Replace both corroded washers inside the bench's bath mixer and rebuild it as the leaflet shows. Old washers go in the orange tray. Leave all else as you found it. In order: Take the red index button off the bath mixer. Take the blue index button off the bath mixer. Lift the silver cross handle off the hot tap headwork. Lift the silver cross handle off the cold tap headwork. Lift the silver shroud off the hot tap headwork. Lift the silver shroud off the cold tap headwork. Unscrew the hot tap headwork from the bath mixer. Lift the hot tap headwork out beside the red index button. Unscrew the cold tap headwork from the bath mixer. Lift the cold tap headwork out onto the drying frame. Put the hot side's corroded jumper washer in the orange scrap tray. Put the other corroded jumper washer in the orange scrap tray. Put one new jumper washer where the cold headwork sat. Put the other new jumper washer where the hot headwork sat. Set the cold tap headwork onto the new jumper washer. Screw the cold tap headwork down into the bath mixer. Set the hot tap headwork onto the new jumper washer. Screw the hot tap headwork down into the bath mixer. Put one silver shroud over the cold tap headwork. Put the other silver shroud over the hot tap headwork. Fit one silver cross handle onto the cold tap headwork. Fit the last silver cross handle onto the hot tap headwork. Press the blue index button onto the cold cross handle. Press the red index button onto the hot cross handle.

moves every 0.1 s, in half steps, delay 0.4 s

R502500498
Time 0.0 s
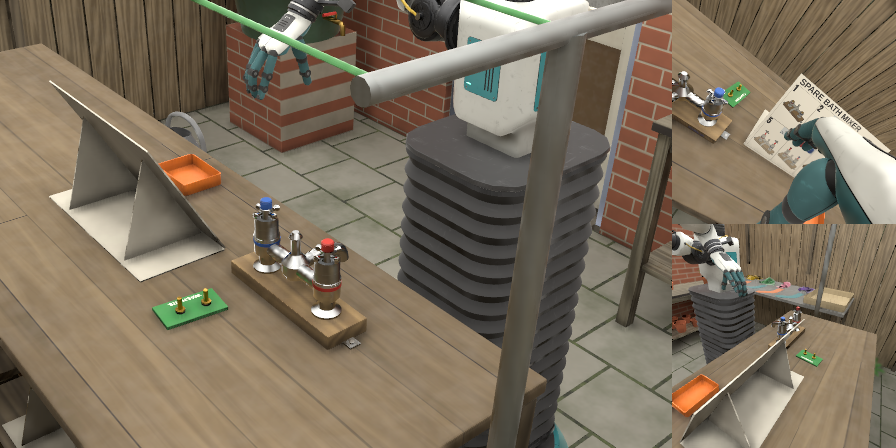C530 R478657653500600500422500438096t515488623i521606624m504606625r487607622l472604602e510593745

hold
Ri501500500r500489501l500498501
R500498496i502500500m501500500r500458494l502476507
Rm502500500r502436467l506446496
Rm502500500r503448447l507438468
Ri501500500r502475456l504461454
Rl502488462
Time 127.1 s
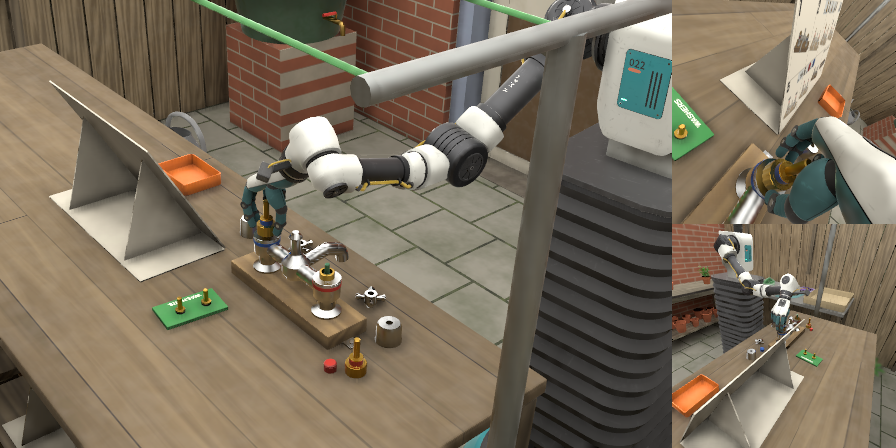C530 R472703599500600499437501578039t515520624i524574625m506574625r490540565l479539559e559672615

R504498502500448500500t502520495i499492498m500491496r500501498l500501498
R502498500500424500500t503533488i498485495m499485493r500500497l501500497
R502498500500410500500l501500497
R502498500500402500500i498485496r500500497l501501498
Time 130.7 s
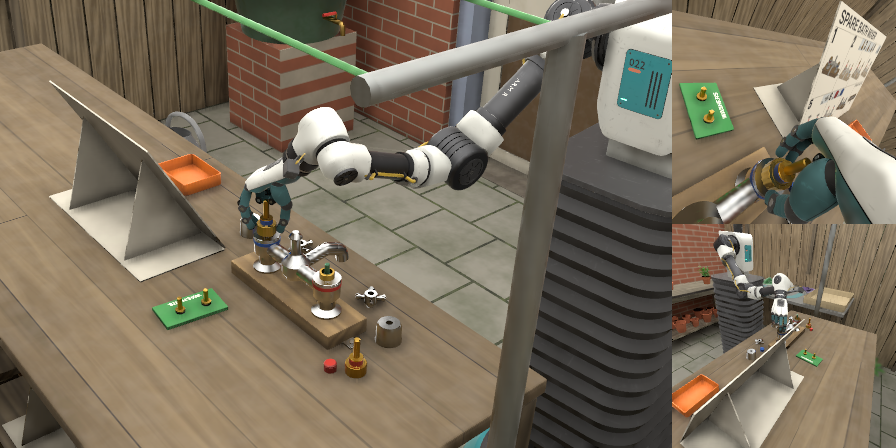C530 R472703599499600499420500559040t515519624i524574625m506574625r490540566l479539559e562680623

R504496498502538500500t500500501i500496500m500495500
Rt500501500i499500500m500499500
R504498500t501516497i499494499m500493498r500500498l500500499
Rt503530490i498487496m499486494r500500497l501500497
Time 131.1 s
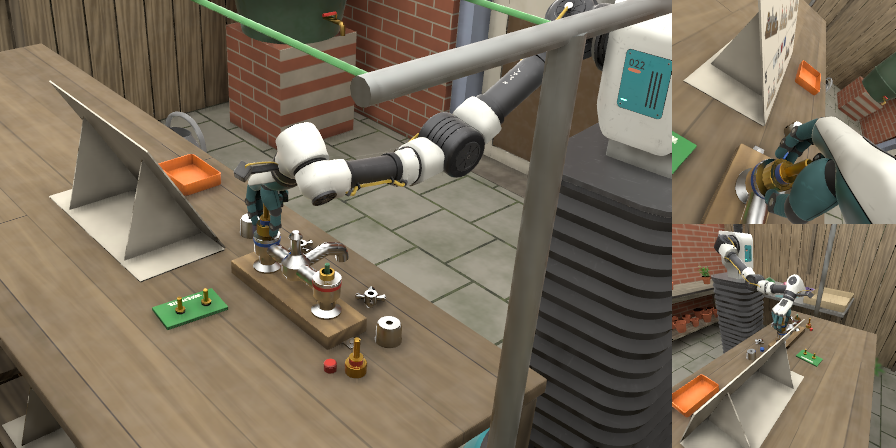C530 R472703599500600500457500590034t515521624i524571625m506570625r490540566l479539559e556664611

Rt503532489i499485496m499484494
R502498500500486500500t503531489i499484495m499483493r500500497l501501497
R502498502500468500500t502529490i498485496r500500497l501501497
R502498502498444500500m500484494
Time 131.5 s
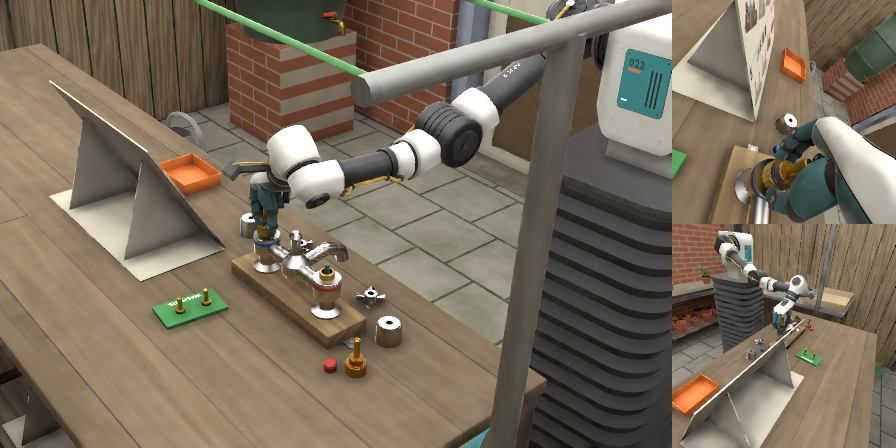C530 R472703598500600500463499593030t515524624i523569625m506569625r490540564l479539558e555661609

R502498500498424500500t502527491i498487497m500486495r500500497l500500498
R504498500500410500500t501523493i499490497m501488496l500500498
R504498500500402500500t501520495i499491498m501490497r500501497l500500498
R502500500500398500500t500517495i499492498m501491497l500501498
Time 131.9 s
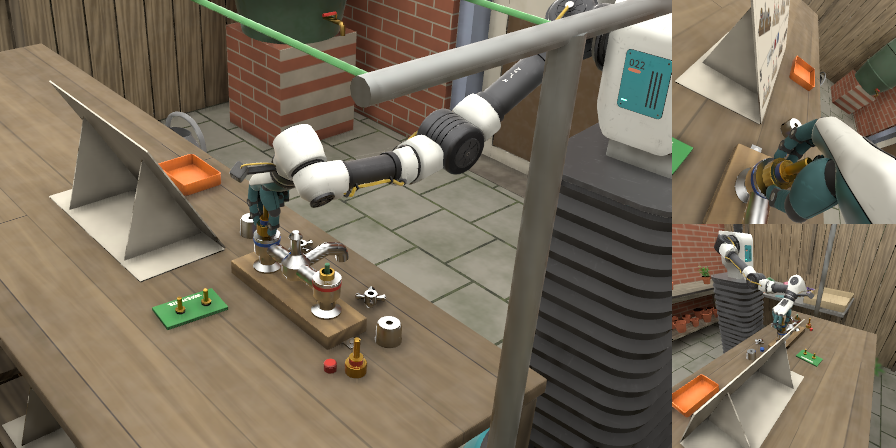C530 R472703599500600500444500583028t515524624i523568625m505568625r490540561l479540555e558669613

R502500500500394500500t499515496i499493498m500492497r500501498
R504500502500394500500t499514497i499494499r499501498
R504498502500394500500t499515496i499493498l500501499
R502498500498394500500t499519495i499491498m500490497r499501499
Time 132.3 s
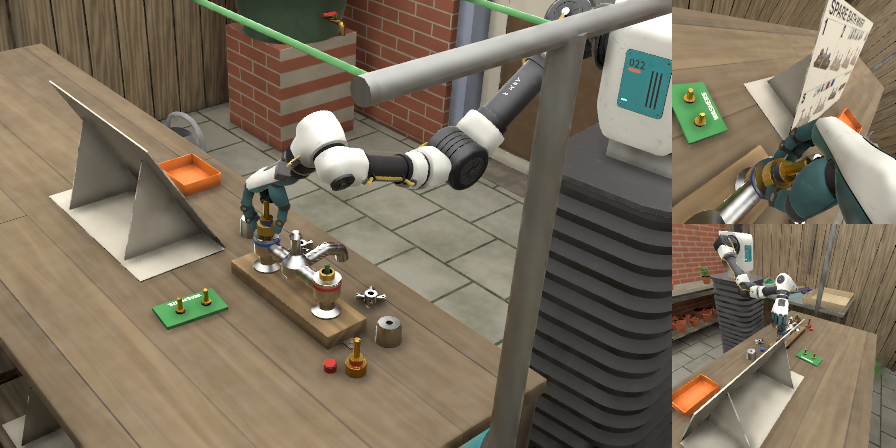C530 R472703599500600500404500529029t516524624i523568625m506568625r490541558l479540552e562682628

R502500500498394498500r500502499
R502500502498396498500t499521494i499490497m499488496
R502500502498400498500m499488496
R502498502498404498500
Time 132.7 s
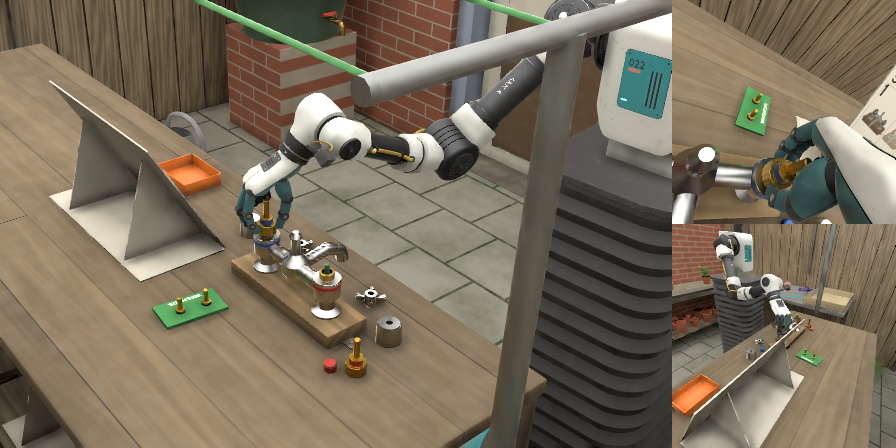C530 R472703599500600501411500455029t516524624i524568625m506569625r490542556l478541551e559683646

R502498502498410498500
R500498502500416500500t500519495i498491498m500489496
R502498502500428500500t500508498i499496499m500495498
R502498502500442498500t500499500i500501500m500501500
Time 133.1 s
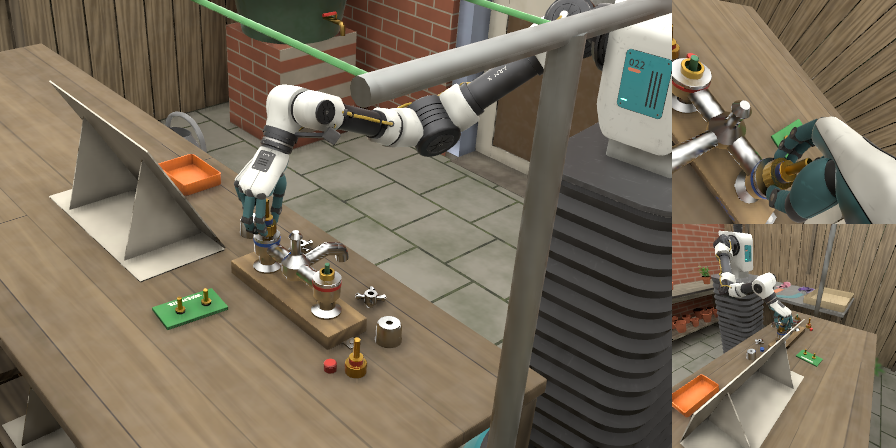C530 R472703599500600501471500404029t515524624i524568625m506569625r490543556l478542551e551673651

R502498502500478498500t499497500i500502500m500503500
R502498500500518498500t499496500i500503500m500504500
R504500502500550500500t499497500
R504498500500568500500
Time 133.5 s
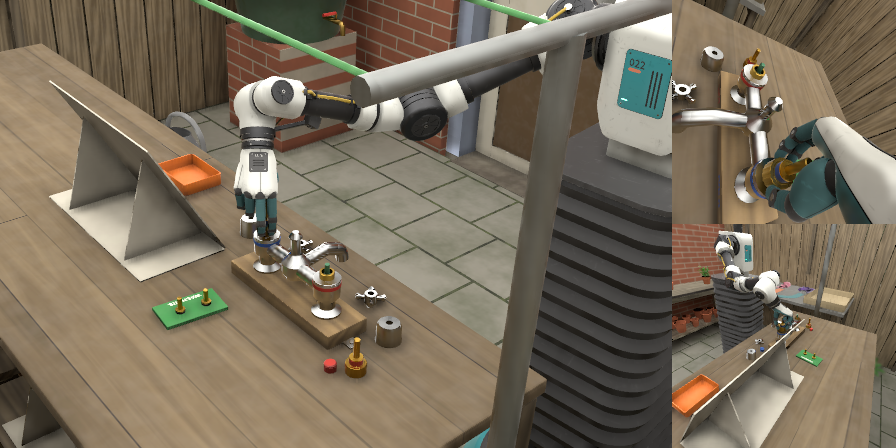C530 R472703599499600500515500401031t516524624i524570625m506570625r490543556l478542551e543659640

R506498499500580500500
R504498498500588500500
R504500498498594500500m500501500r500499502l500499501
R502498496498600500500
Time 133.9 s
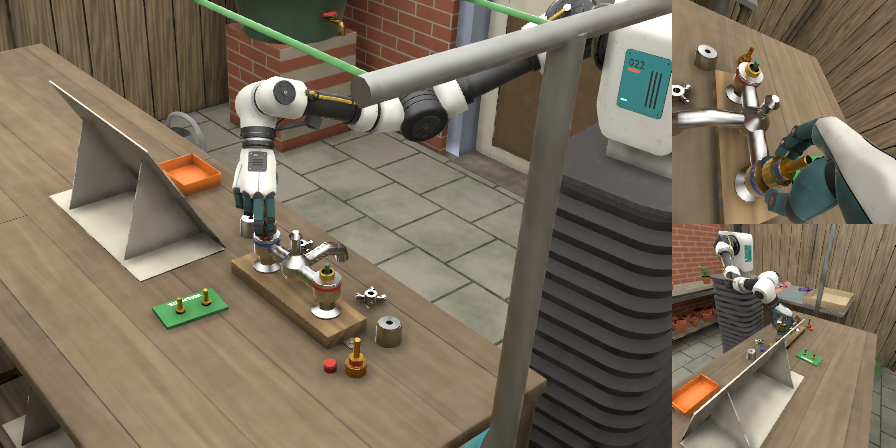C530 R472703599500600501487501401038t515520624i524573625m506573625r490543556l478542551e547668647

R502498496500604500500
R502498498500606500500i500501500r500500502l501499505
R502500498502606500500r500498507
R502500498502606500500r500498506l500499503
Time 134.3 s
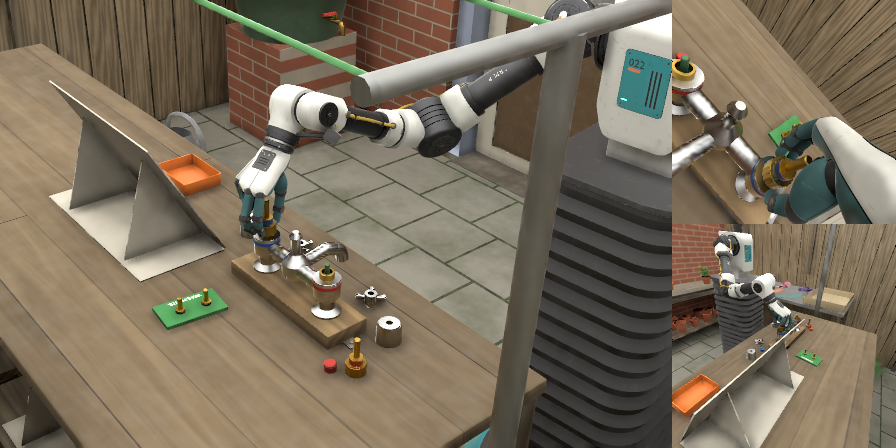C530 R472703599500600500428500430039t515520624i524573625m506574625r490542557l478541552e556680652

R502500496502606500500l500500502
R502500496502606500500r500500502l500500502
R502498496502606498500r500500502
R504498496502600498500r500500502l500500502
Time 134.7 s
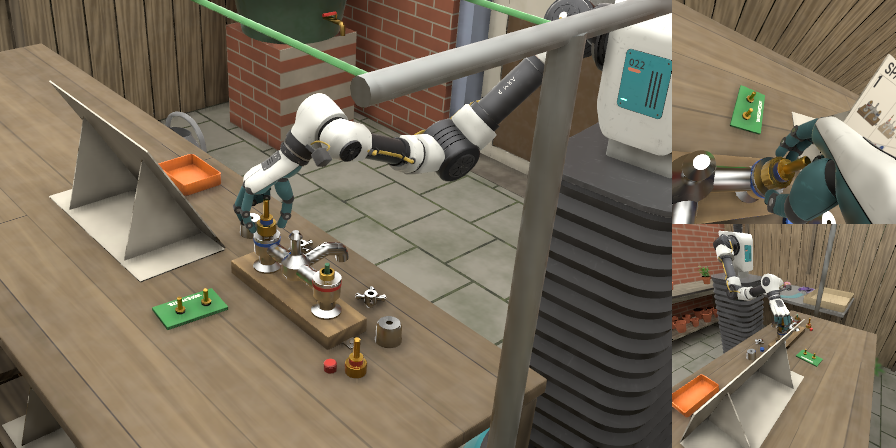C530 R472703599500600499400500499039t515520624i524574625m506574625r490540563l479540556e562684636

R504498498502594498500
R504498498502582498500t500504500i500496500m500495500l501499502
R502496498502564500500
R504496498t500504500i500496500m500495500
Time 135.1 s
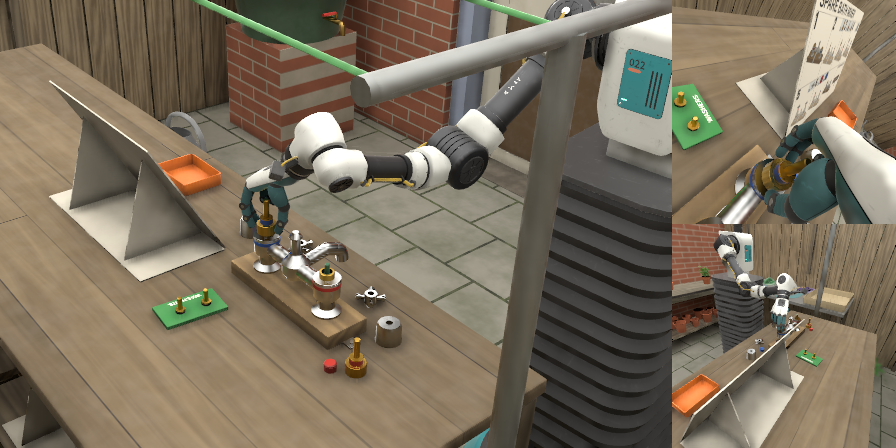C530 R472703599500600499426500567039t515520624i524574625m506574625r490540565l478540558e560676619

R504496500500490500500t500498500i500496500m500495500
R504498502500454498500i500499500m500499499
R502496500500430500500t501514497i499495499m500494498r500500499l500501499
R502496498500418500500t502529492i498488497m500488495r500500497l500500497
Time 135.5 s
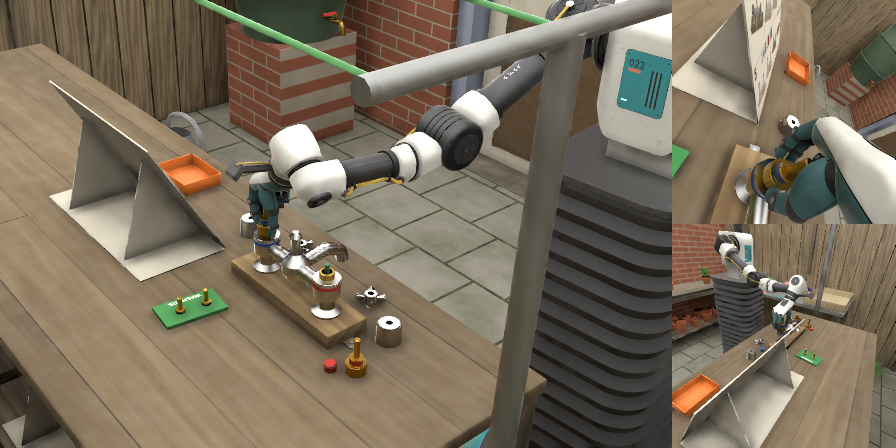C530 R472703598499600500462500593033t515522624i524571625m506570626r490540566l479539560e555662610

R504494500500406500500t503534489i498485496m500485494l501500497
R502494502500400500500t502531489m500484493r500500497l501500497
R502494500500398500500t502533488i498483495m500482493r500500497l501501497
R502494500498396500500t503536485i498481494m499480492r500500497
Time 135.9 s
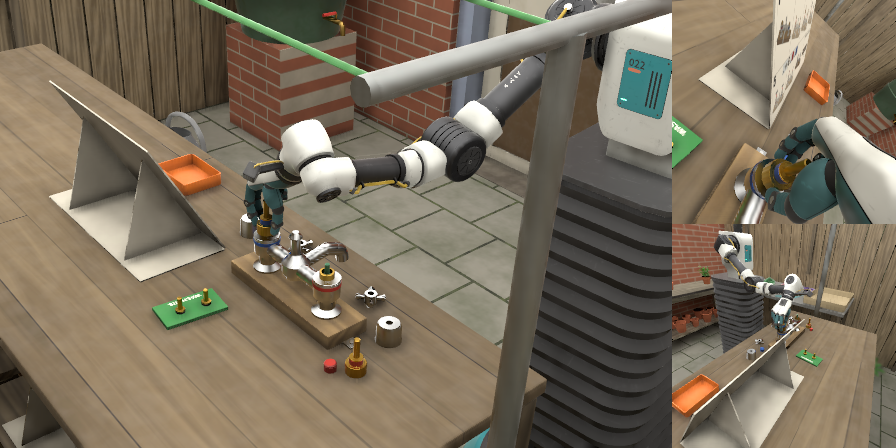C530 R472703599500600500426500568030t516524624i524569625m506569625r490540565l479539559e560675618

R502494500498396500500m499481492r500500497l500500498
R502494500498396500500t502534486i497483494r500500497l500500498
R502496500498396500500t502532488i497484495m501483493l500500498
R502496500498402500500t502529490i497485496m501484494r500501497l500501498
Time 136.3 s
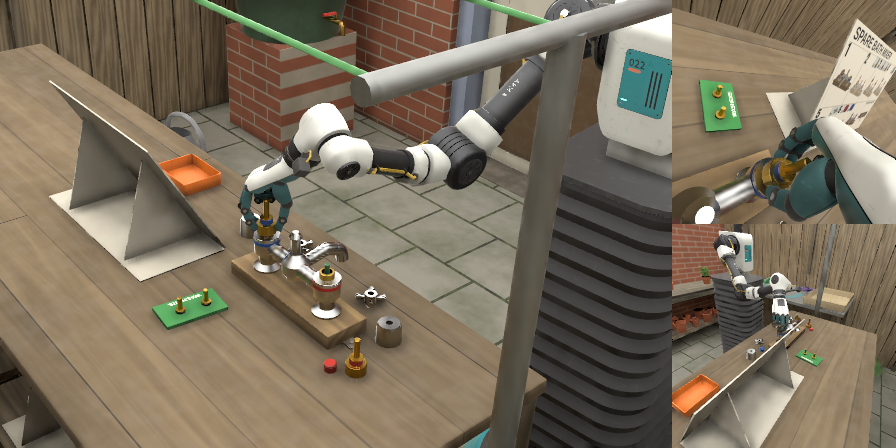C530 R473702599501600501400501502028t516525624i524568625m506568625r490540561l479540555e562684634

R502496502498422500500t502527491i498486496m501485494
R502496500498446500500t501525492i498487496m500487495l500501499
R502492500498472500500t501522493i498488496m500488495r499501499l500501499
Rt501520494i498490497
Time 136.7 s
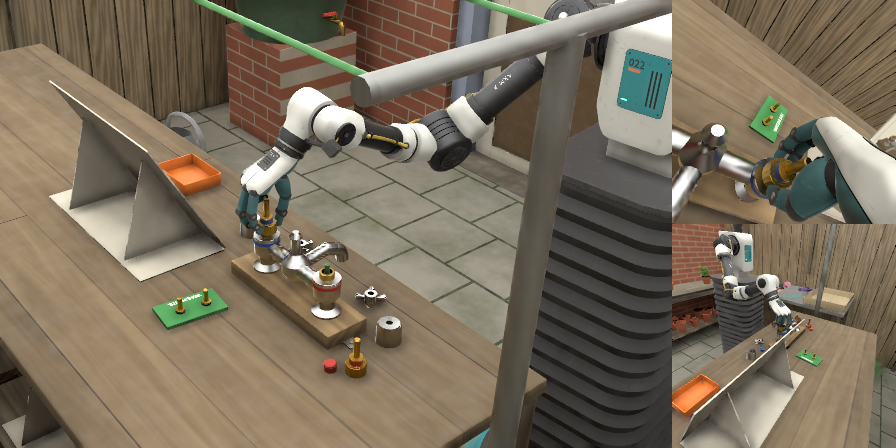C530 R473702599500600501425501434028t515525624i524568625m506568625r490540558l479540553e556680650

R502492500r499502499l500501499
Rt502524493i498488497m499486495
Rt503528491i498486496m499484494
Rt503531489i497485495m499483493
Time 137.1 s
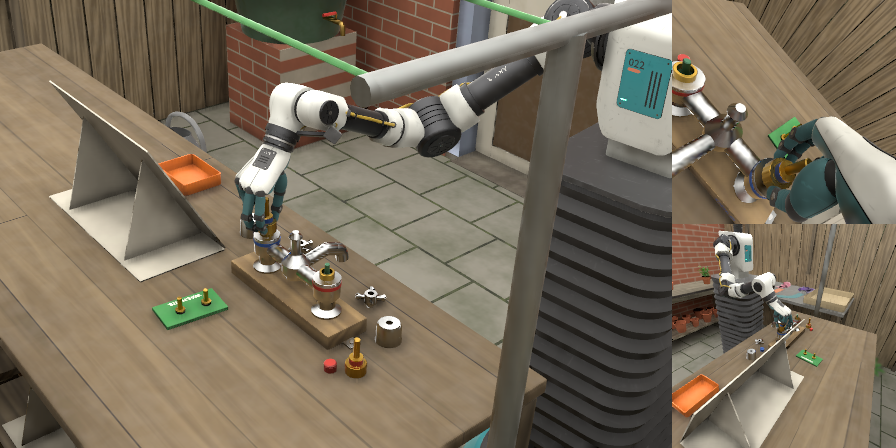C530 R473702599499600500444500417029t515525624i524568625m506568625r490541556l478541551e553677653

R502492500
R502474500
R508454503500502500500i498485496
R529450509500508500500
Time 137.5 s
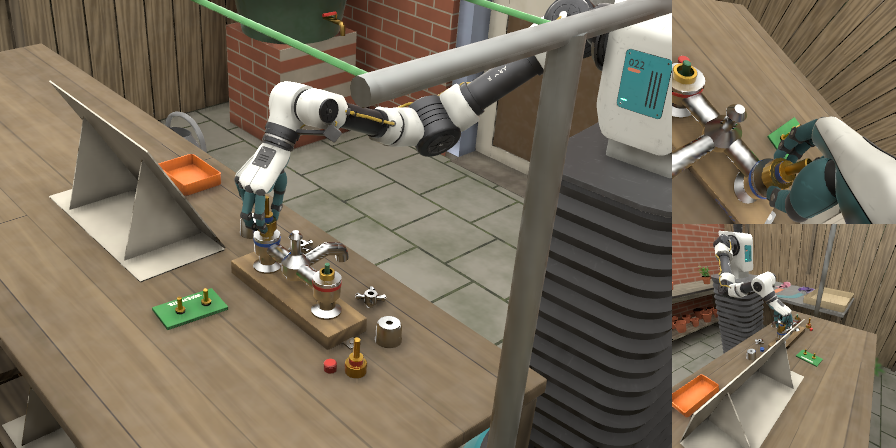C530 R473701599500600500444500417028t515525624i524568625m505568625r490543556l478542551e553677653

R554464517500516500500
R576498523500522500500
R584532526500526498500t503529490i498486496m501485494
R574566521500522498500
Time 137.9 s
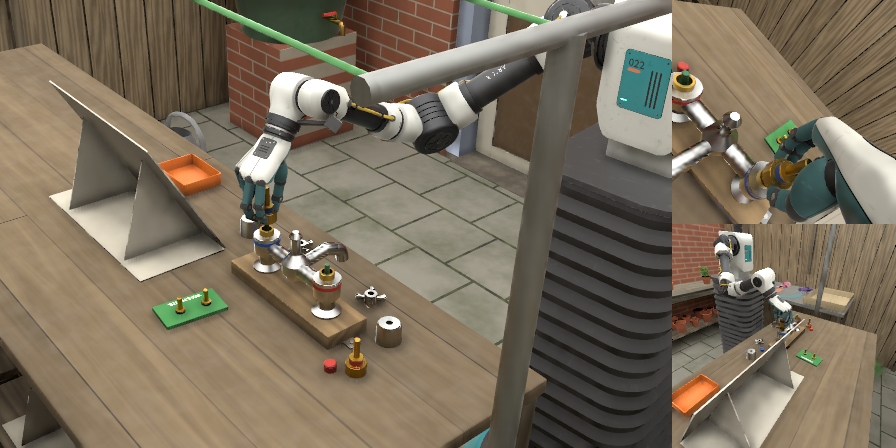C530 R476693600499600500440500420028t515525624i524568625m505568625r490543556l478542551e553676655

R557586515500516498500t503528491i498487496
R549598514500514500500
R545598513500514500500t503527491m499486494
R537592510500512500500t503526492i498488497m499486495
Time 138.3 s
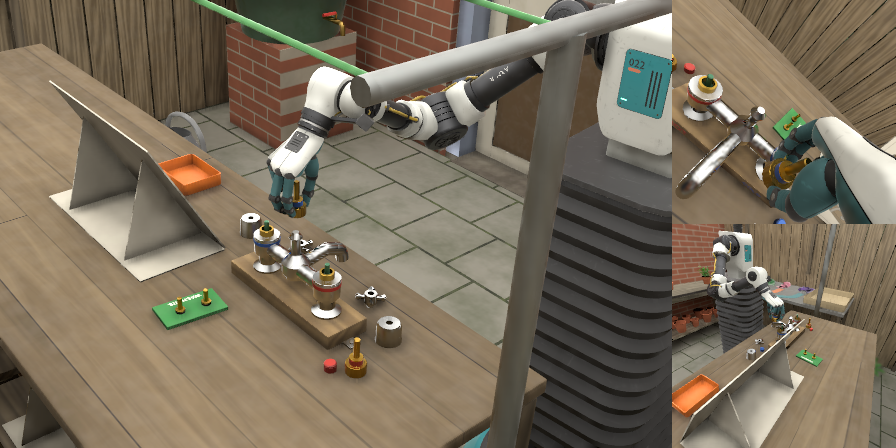C530 R490699605499600500429500429028t515525624i524568625m506568625r490543556l478542551e562682671

R527580507500508500500
R516562504
R506542501t502518495i499491498m500490497
R500520498t500505499i500497499m500497499
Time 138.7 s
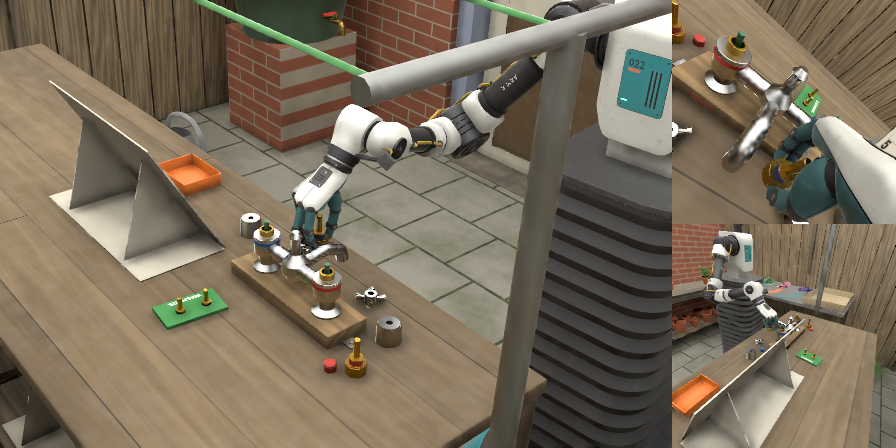C530 R499720607500600500423500437028t515524624i524568625m505568625r490543556l478542551e575691675

Rt500499500i500501500m500501500
Rt500497500i500504500m500503500
Rt500495500i500506500m500505500
Rt500487500i499514500m500514500r500499502l500499501
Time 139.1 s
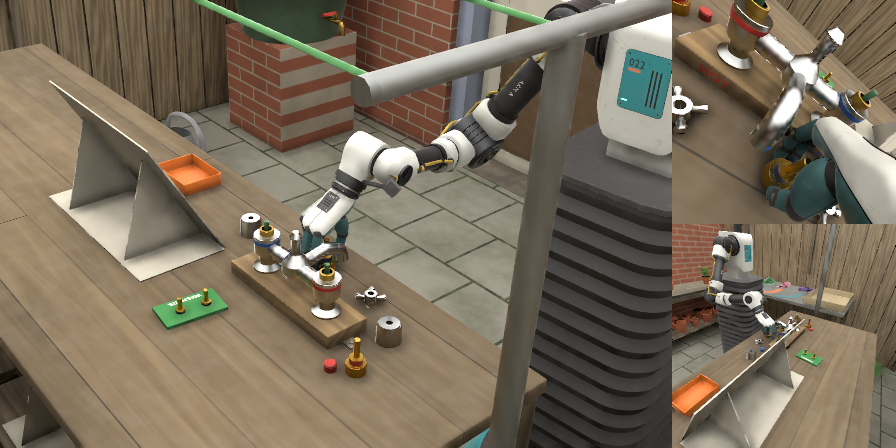C530 R500729608500600500422500438029t515524624i524568625m505568625r490543556l478542551e580694674

Rt500489500i499510500m501511500r500498506l501498505
Rt500494500r500499505l500498504
Ri500501500r500499503l501498506
R502500498t500501500r501498503
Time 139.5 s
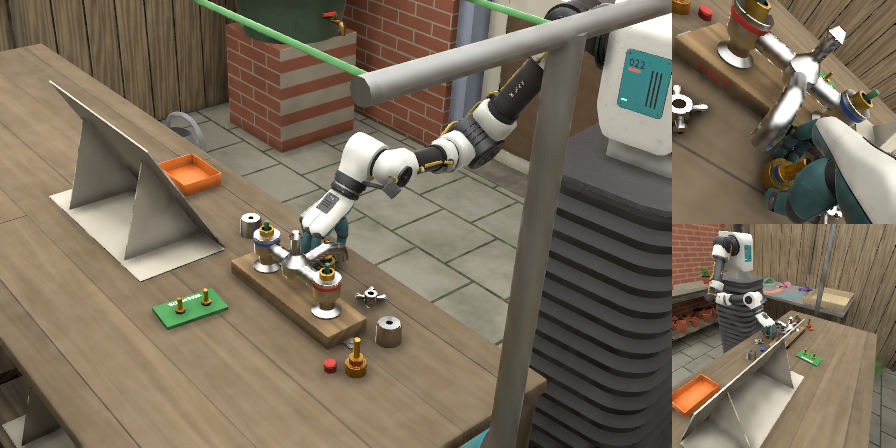C530 R500729608500600500422500438042t515518624i524575625m505574625r490543556l478542551e580694673

Rr500498503l501500504
Rr500499503l500500502
hold
Rr500501501
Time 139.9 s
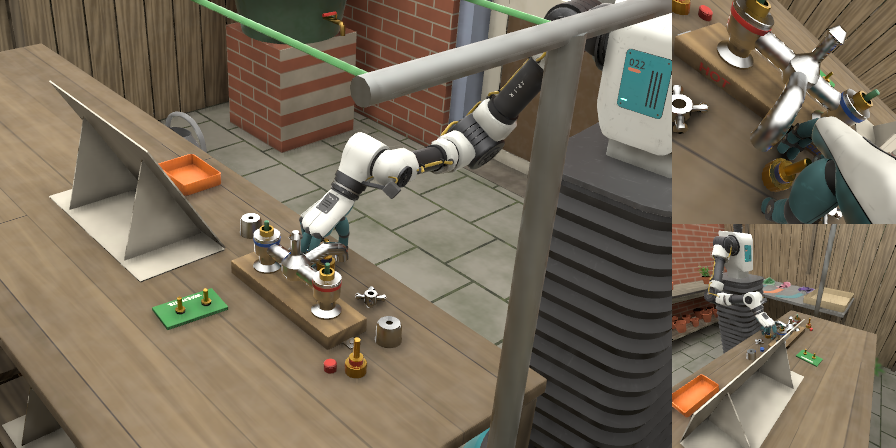C530 R500730608500600500422500438055t515511624i524581625m506582625r490540562l479539557e580694673

Rr500501501
R500486498r500501501
R500466498
R500446498r500500501
R502432498
R502434498
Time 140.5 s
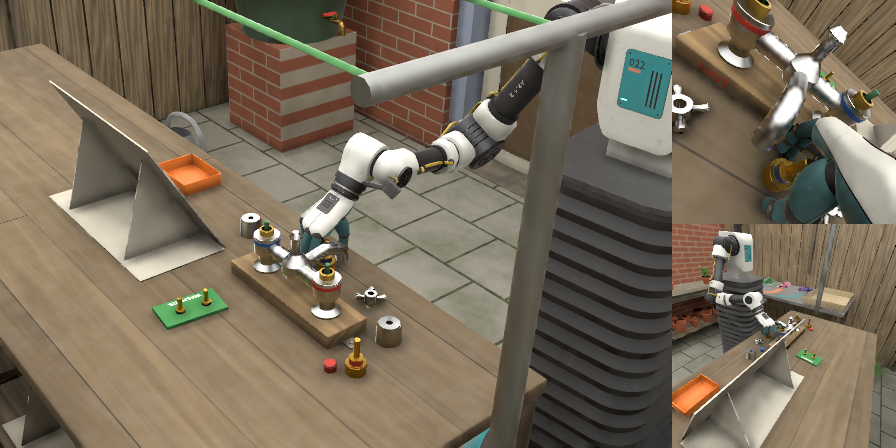C530 R500730608500600500422500438055t515512624i524581625m506582625r490540565l478539559e580694674

R502444498
R502464500
R502484500
hold
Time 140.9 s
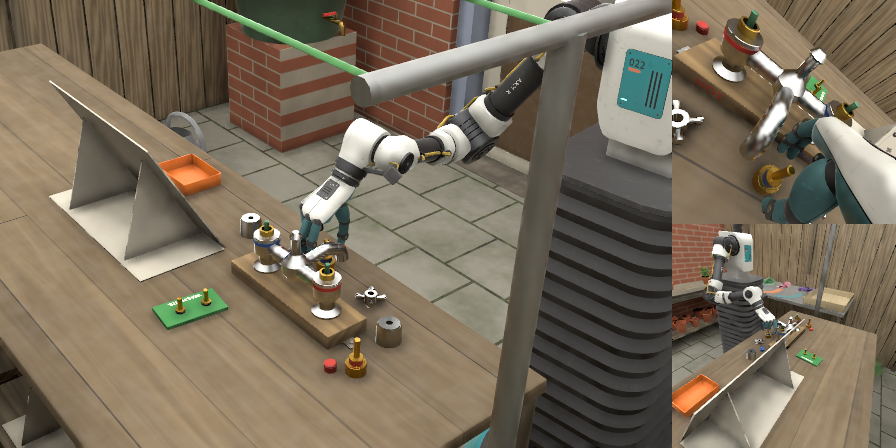C530 R500718608499600500422499438055t515512624i524581625m506582625r490540566l478539559e575690676

hold
hold
Rt500497501i499504501m500494498
Rt500490501i496513501m499478487
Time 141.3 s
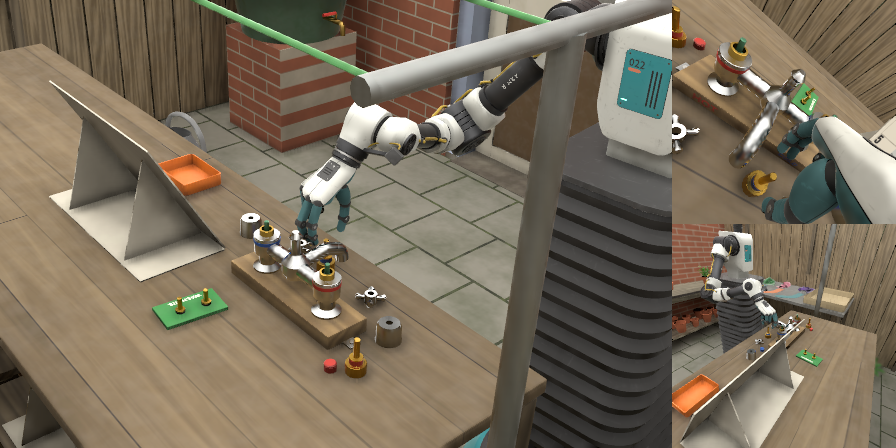C530 R500712608500600500422500438055t515512624i524581625m506582625r490540566l478539559e573688678

Rt500482500i494519500m499466469
Rt500480498i494519497m500470455
Ri495511497m501484464
Rt500493498
Rm500499493
hold
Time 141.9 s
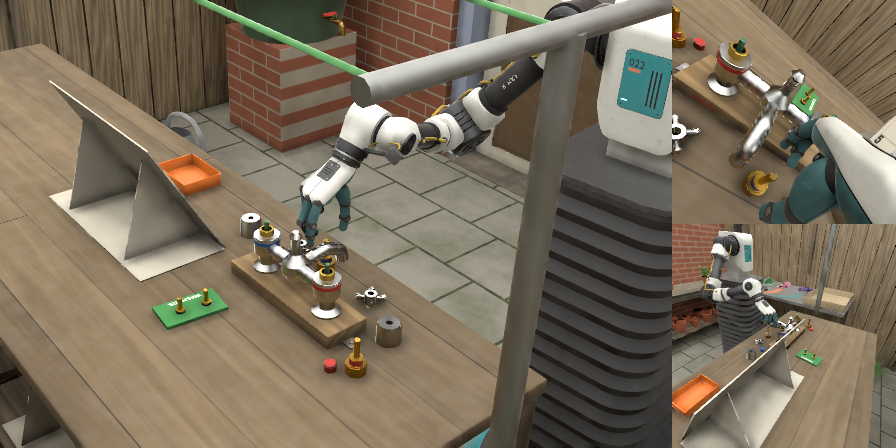C530 R500712608500600500422500438062t515498625i519598626m505553604r490540566l478539559e573688678

hold
hold
hold
R500498498
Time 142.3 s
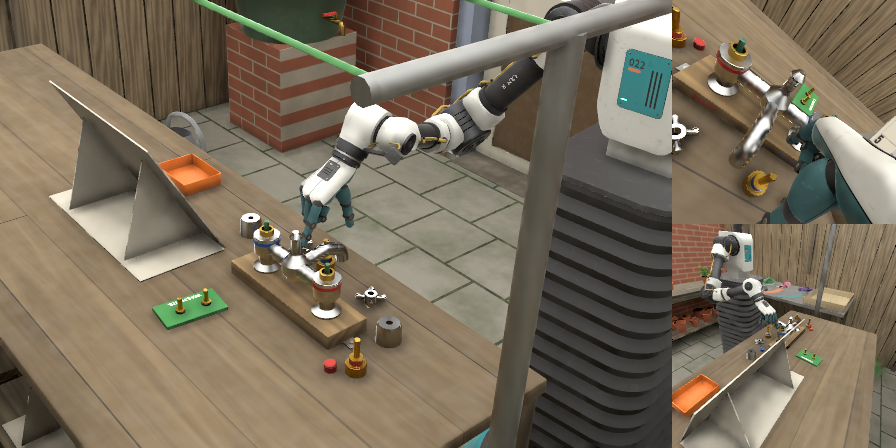C530 R500712608500600500422500438070t515488623i515603625m506543575r490540566l478539559e573688678

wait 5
R510476485t500515502i499491501
R519448472t500517499i499488501
R527422459t500516497i500489500
R530414449t500511490
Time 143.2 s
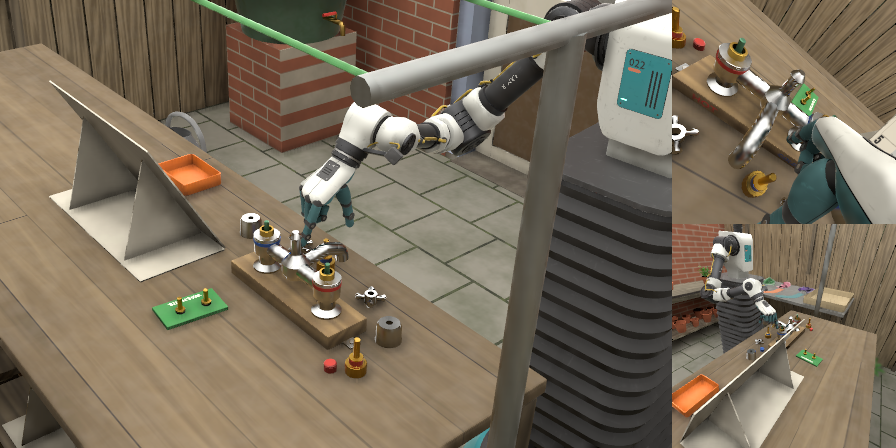C530 R500712608500600500422500438070t515488623i515603624m506543574r490540566l478539559e573688677

R526416431t501511484i500493489
R518430416t501510486i501489482
R500466401502500498500t501511491i501490483
R483500391t501511497i502491491
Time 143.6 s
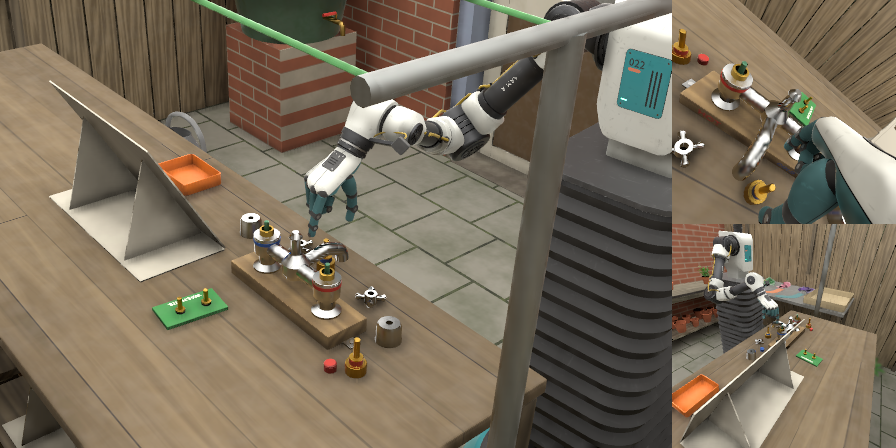C530 R504701602499600499422499438046t515506622i515590626m506543574r490540566l478539559e571691666

R475524392t501511499i501489498
R473530404t501508500i501488500
R476526427t500500499i500497499m501500499r500500499
R484520450t500496500i501496500m501500500r500501500
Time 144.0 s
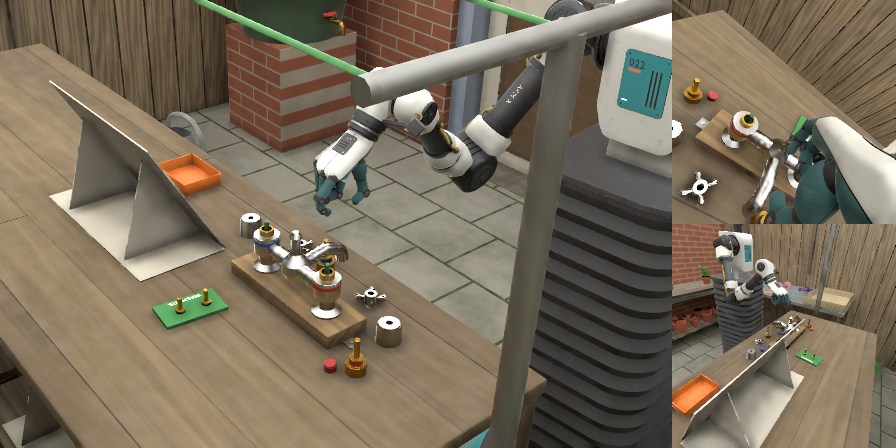C530 R506690584500600500421500438026t516519607i516578608m506543574r490540566l478539559e573692633

R493512475t500499500i501496499r500501500
R499504492t500506498i502487496m500500498r500500498l501501498
Rt501504500i500499500m499500500r500499500l501500500
Rt500505499i500497500
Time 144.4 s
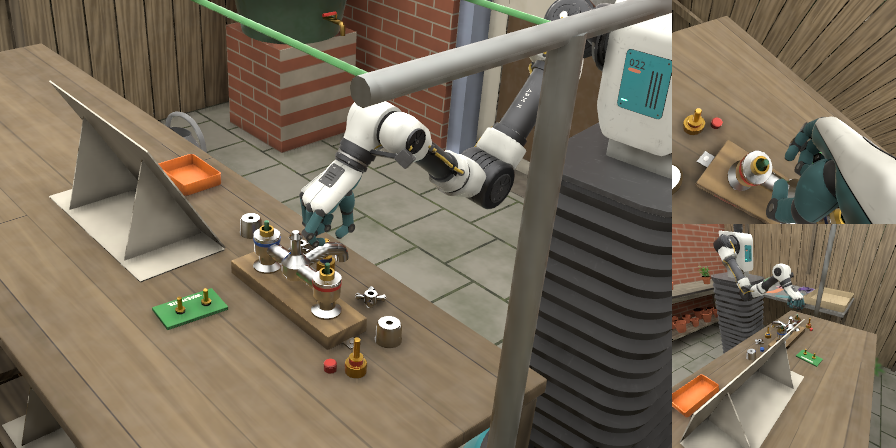C530 R501695566501600501422501438014t517527606i517568607m506543574r490540566l478539559e575687617

R502502500t500500501i499505502r500500501
R502520500t500499501i499503501l500500501
R504538502
R504544502
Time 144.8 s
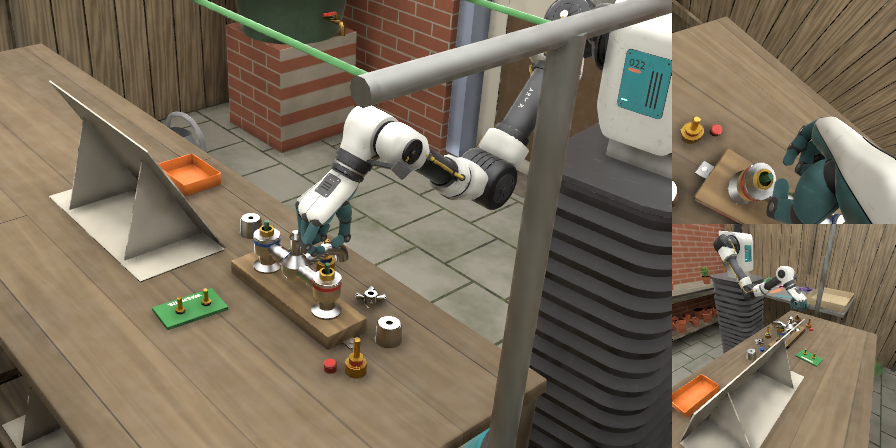C530 R500696564500600500422501438008t517529605i518561606m506543573r490540565l479539558e575687616

R502538500
R502524500
hold
hold
